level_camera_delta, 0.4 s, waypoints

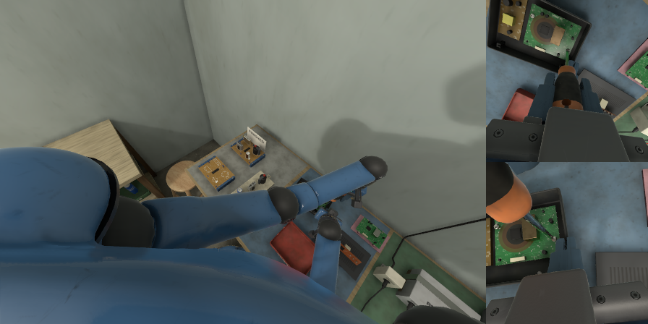R 403 777 238, 43 74 52, 76 1 -65, 2. L 402 651 270, 0 100 0, 88 0 -47, 33. Base. Camera 1622, 0 83 56, 100 0 0

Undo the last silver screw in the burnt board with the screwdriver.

R500500500500500500498 L498500502500605501490
